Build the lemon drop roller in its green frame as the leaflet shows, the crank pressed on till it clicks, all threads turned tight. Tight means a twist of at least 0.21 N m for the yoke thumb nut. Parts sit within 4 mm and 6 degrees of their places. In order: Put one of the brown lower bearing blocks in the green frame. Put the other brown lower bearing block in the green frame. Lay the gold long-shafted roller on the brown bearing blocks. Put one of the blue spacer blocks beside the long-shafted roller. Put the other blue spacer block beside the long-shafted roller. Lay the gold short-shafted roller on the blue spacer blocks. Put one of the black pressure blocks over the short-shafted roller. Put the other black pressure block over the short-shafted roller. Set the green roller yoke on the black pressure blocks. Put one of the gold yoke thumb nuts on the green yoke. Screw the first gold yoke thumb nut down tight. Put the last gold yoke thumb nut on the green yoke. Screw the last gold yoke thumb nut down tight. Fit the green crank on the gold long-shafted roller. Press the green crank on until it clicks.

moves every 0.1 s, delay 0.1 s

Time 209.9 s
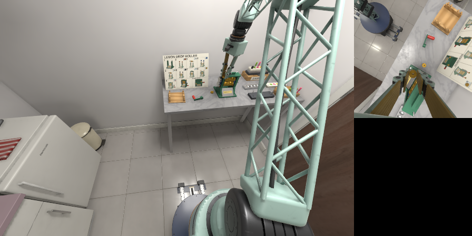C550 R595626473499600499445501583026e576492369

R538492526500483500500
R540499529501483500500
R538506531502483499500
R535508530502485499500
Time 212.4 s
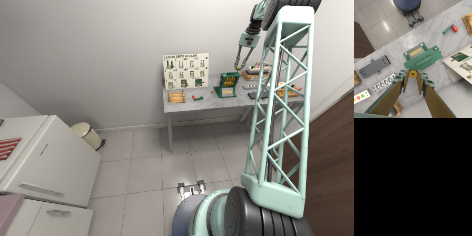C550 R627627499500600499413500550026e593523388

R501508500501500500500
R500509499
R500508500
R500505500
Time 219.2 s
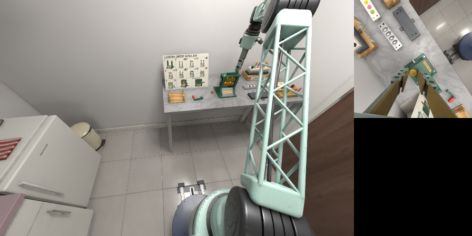C550 R627628499500600500455500411034e593523388

R500500500500459500500
R500500500500459500500
R500500500500459500500
R500500500500459500500
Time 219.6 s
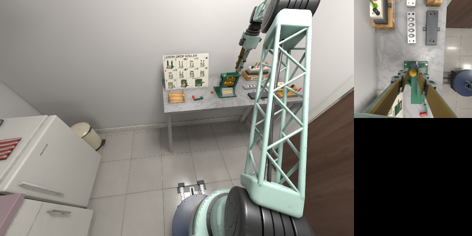C550 R627628499500600500516500401034e593523388

R500500500500460500500
R500500500500460500500
R500500500500459500500
R500500500500459500500
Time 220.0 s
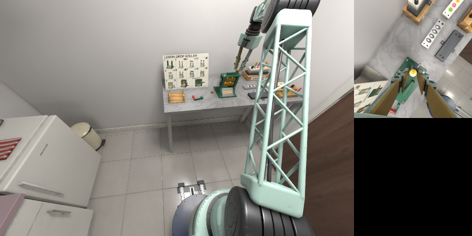C550 R627628499500600500571500429034e593523388

R500500500500459499500
R500500500500459499500
R500500500500459500500
R501500500500459500500
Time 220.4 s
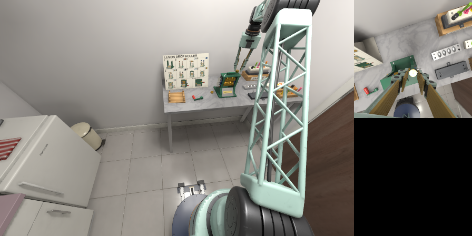C550 R627628499500600500599500484034e593523388

R500500500500459500500
R499499500500460500500
R500500500500460500500
R500500500500459500500
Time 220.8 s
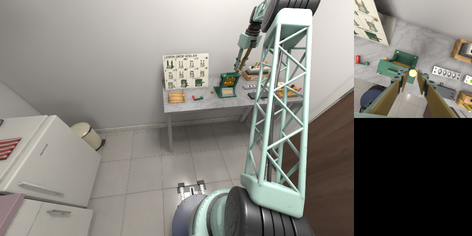C550 R627628499500600500590500544034e593523387

R500500500500459500500
R500500500500459500500
R500500500500459500500
R500500500500459500500
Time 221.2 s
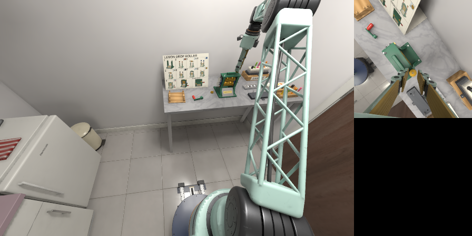C550 R627628499500600500546500589034e593523387

R500500500500459500500
R500500500500460500500
R500500500500460500500
R500500500500459500500
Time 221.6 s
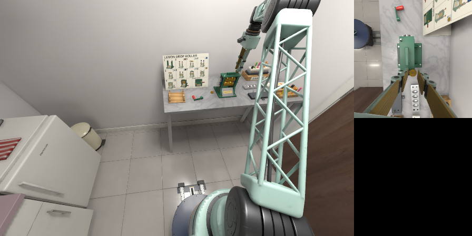C550 R627628499500600500486500599034e593523387

R500500500500459500500
R500500500500459500500
R500501500500459500500
R500501500500459500500
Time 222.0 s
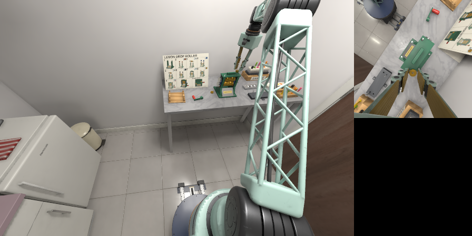C550 R627628499500600500431500572034e593523388

R500504500500469500500
R500509500500485500500
R500510500
hold
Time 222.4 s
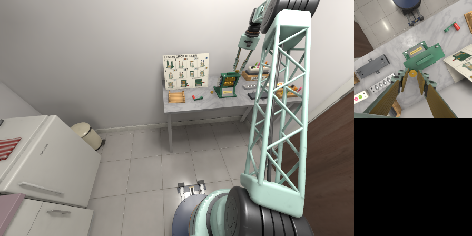C550 R627631499500600500413500549034e594524388

hold
hold
hold
R500500500500500500479
hold
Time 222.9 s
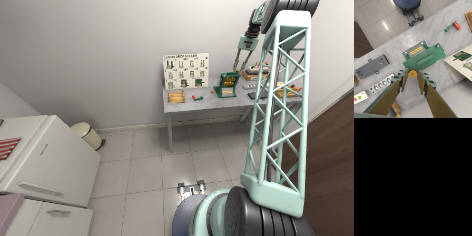C550 R627631499500600500413500550034e594524388

hold
hold
hold
hold
R500500500500509500500
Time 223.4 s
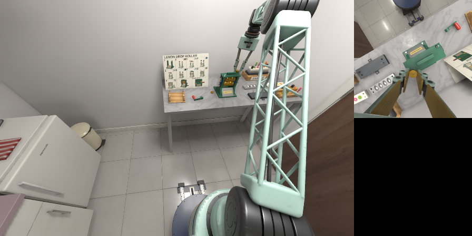C550 R627631499500600500413500550027e594524388

R500500500500526500500
R500501500500538500500
R500500500500541500500
R500500500500541500500
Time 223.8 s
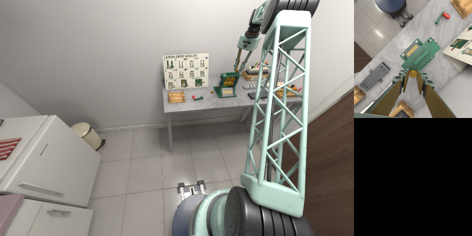C550 R627631499500600500441500580026e594524388

R500500500500541500500
R500500500500541500500
R500500500500541500500
R500500500500541500500
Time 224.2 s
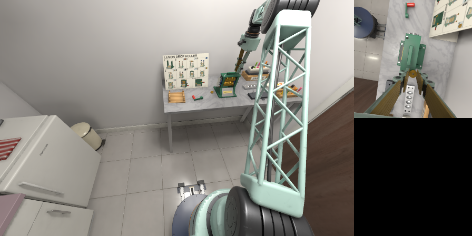C550 R627631499500600500499500600026e594524388

R500500500500541500500
R500500500500541500500
R500500500500541500500
R500500500500541500500
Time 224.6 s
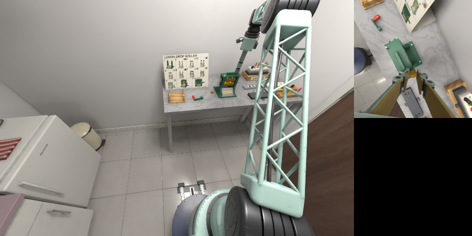C550 R627632499500600500558500582026e594523388

R500500500500540500500
R500501500500540500500
R500500500500541500500
R500500500500541500500
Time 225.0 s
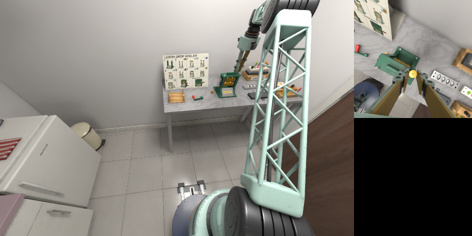C550 R627632499500600500594500533026e593523388

R500500500500541500500
R500500500500541500500
R500500500500541500500
R500500500500541500500
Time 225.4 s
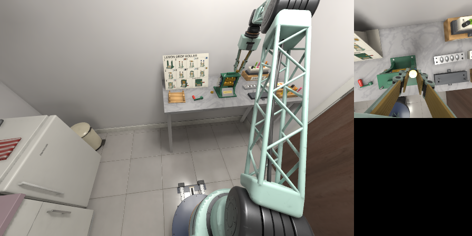C550 R627632499500600500596500472026e593524388

R500501500500541500500
R500501500500541500500
R500500500500541500500
R500500500500541500500
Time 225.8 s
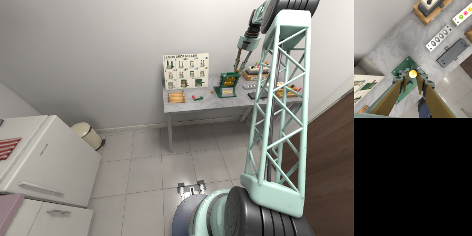C550 R627632499500600500567500426026e593524388

R500500500500541500500
R500500500500541500500
R500500500500541500500
R500500500500541500500
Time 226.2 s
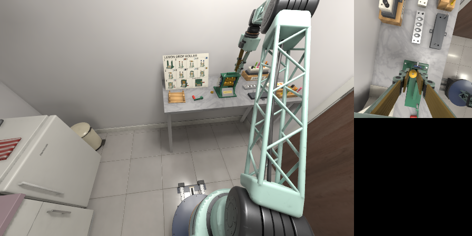C550 R627632499500600500503500400026e593524388

R500500500500541500500
R500500500500541500500
R500500500500541500500
R500500500500541500500
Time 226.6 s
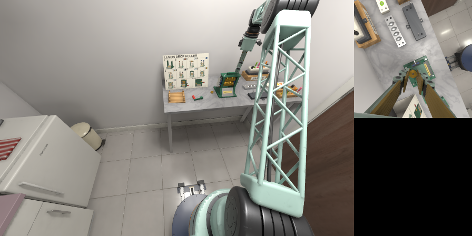C550 R627632499500600500444500417026e593524388

R500500500500541500500
R500501500500541500500
R500500500500541500500
R500500500500541500500
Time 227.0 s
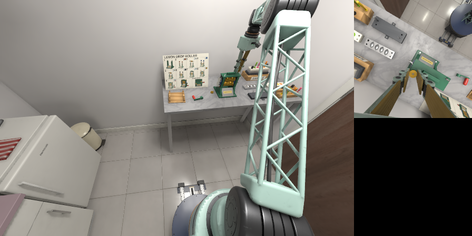C550 R627632499500600500409500458026e593524388

R500500500500537500500
R500500500500523500500
hold
R500500500500501500500
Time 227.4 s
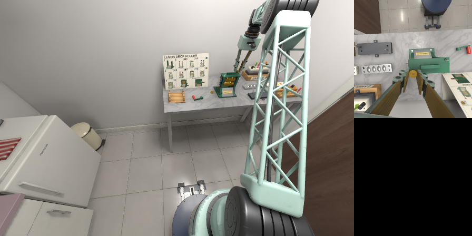C550 R627632499500600500400500508026e593524388

hold
R500500500500500500510
R500500500500500500506
hold
hold
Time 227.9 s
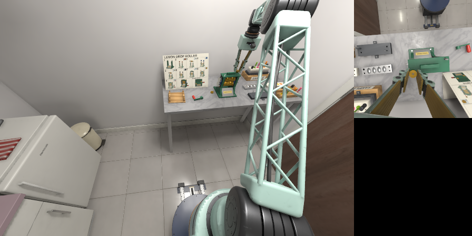C550 R627632499500600500400500509031e593524388

hold
R500495500
R500489500500497500500
R500490500500483500500
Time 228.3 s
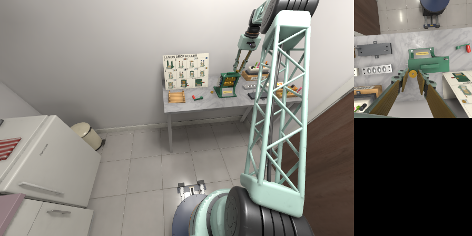C550 R627630499500600500400500508033e593523388

R500496500500467500500
R500500501500460500500
R500499500500459500500
R500499500500459500500
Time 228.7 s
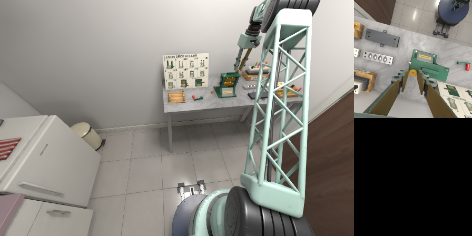C550 R627628499500600500408500461033e593523388

R500500500500459500500
R500500500500459500500
R500500500500460500500
R500500500500460500500
